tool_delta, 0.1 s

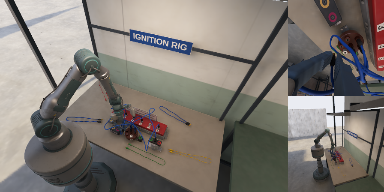R -139 1035 659, 20 90 -39, 94 -6 34, 12. Base. Camera 1179, 1 71 70, 100 -2 0

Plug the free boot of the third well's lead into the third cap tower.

R514513484500500500488
